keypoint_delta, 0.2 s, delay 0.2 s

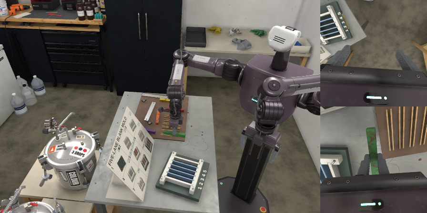R 80 1057 1090, 0 100 0, 25 0 97, 18. L 370 758 667, 0 100 0, 76 0 -65, 110. Base. Camera 1162, 0 62 78, 100 1 0

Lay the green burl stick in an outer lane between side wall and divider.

R501490358504499517497499482 L500500500 B500500500
